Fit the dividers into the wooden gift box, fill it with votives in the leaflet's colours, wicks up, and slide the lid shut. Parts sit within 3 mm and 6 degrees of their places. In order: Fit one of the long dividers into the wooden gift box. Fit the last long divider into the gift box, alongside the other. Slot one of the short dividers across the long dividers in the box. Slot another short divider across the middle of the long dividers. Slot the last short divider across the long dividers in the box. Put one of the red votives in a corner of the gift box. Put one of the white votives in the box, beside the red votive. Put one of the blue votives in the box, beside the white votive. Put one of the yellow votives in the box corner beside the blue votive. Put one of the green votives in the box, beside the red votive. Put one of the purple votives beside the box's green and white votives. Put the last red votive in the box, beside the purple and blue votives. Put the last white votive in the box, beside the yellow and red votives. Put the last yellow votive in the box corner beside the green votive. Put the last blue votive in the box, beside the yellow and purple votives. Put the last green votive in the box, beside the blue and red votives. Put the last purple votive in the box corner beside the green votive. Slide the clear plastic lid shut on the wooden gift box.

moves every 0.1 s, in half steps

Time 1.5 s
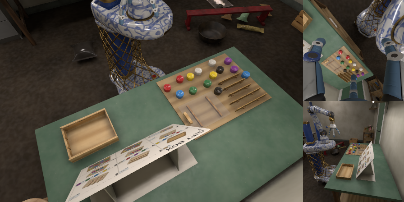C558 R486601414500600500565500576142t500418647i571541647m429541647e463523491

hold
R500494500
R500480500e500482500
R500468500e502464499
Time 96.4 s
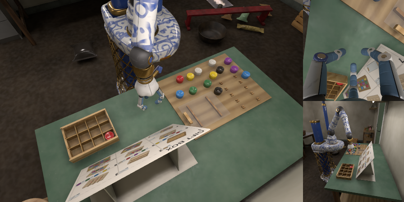C558 R501661348509599496542492409045t500470647i526515647m474515647e501528389

R588496565502494501500
R588498565502494501500
R587500567503492503500
R586498570503492503500e554490545
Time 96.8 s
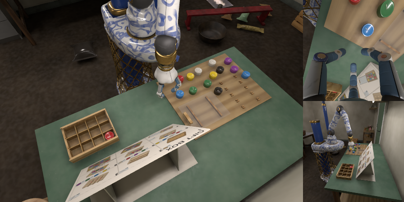C558 R519661363507600498547495412045t500470647i526515647m474515647e510525398

R586498570501492502500e553492548
R586500570501492502500e549494549
R584500570502494501500
R584500570502494501500
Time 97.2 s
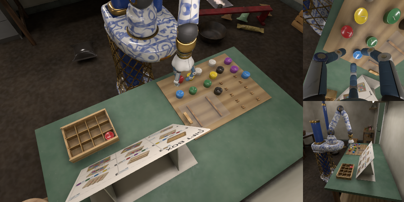C558 R537661379505600498551496414045t500470647i526515647m474515647e521523409

R584500572501492504500
R585502574501492504500
R579502569502492501500
R574504565502492501500
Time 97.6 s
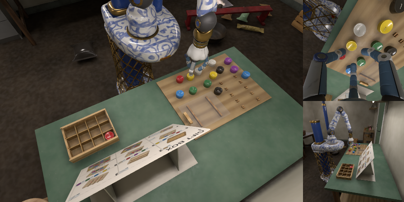C558 R554662394502600499556498417045t500470647i526515647m474515647e531524421

R563506555502492501500
R552508544501494502500
R533506528501494502500
R519506516
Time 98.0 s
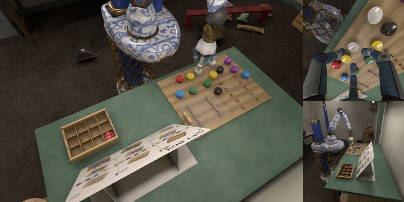C558 R563663403500600500560500420045t500470647i526515647m474515647e538527429

R508504506502498499500
R502502501
hold
R500500500
hold
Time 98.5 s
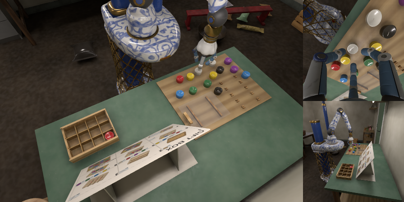C558 R564664404500600500560500420045t500470647i526515647m474515647e538528429

R498510501t500497500i503502500m497502500
R496530499
R496546499
R500550500
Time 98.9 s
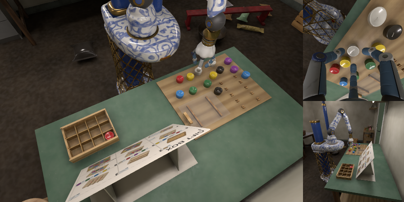C558 R563670404500600500560500420050t500467647i529517647m471517647e542531425

R500542500
R500528500
R500514500
hold
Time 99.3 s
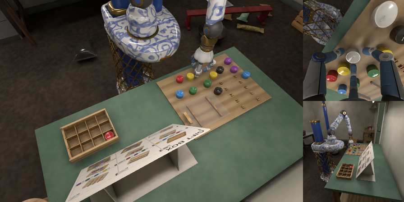C558 R563676404500600500560500420051t500467647i529517647m471517647e546536421

hold
hold
Rt500505500i495497500m505497500
hold
Rt500505500
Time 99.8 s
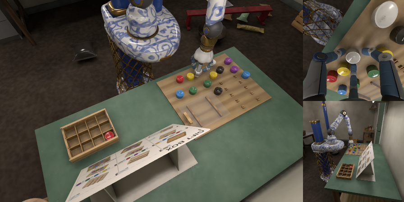C558 R563676404500600500560500420044t500470647i527515647m474515647e546536420

Rt500505500i495497500m505497500
Rt500504499i495497499m505497499
Rt500512496i485491494m515491494
Rt500503499i496498499m504498499
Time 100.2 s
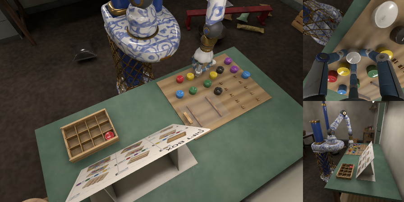C558 R563676404500600500560500420034t500475646i522513647m478513646e546536420

Rt500507497i491495496m509495496
Rt500511496i486492494m514492494
Ri487492494m513492494
R499492498t500510497m512493495
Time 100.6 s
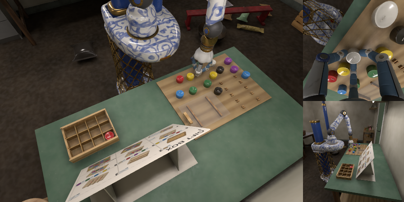C558 R563676404500600500560500420033t500475646i521512646m479512646e546536420

R499480498i488493495
R493466496t500509497m511493495
R482456486t500508497i490494496m510494496
R461458465500502500500t500507497i491495496m509495496e462470506
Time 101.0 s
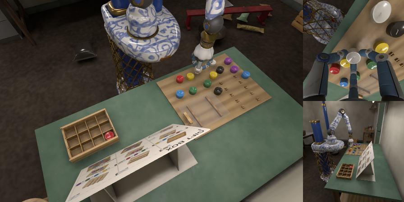C558 R561669401501600500560500420033t500475646i521512646m479512646e541531423

R439466444i492495497m508495497e458476483
R425476432501504502500t500506498e456480462
R417482425t500507498
R417488425499504502500i491495496m509495496
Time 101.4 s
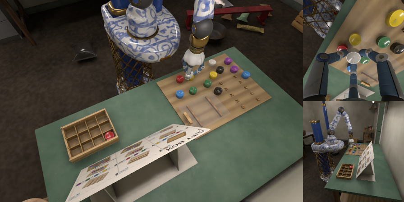C558 R545664386501600500558500419034t500475646i521512646m478512646e531526416

R418492427
R418492427500504500500i492495497m508495497
R415494426500504500500t500506497i493496497m507496497
R413494427t500506498
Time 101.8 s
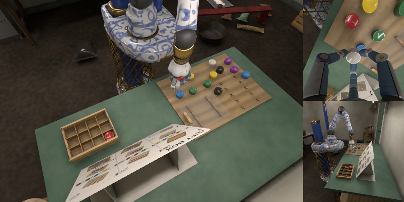C558 R527662370501600501556500417034t500475646i521512646m478512646e522525405

R414496428499504502500i494496498m506496498
R414496430t500507498i492495497m508495497
R412498431499504502500t500508497i491494496m509494496
R412498431m509495496
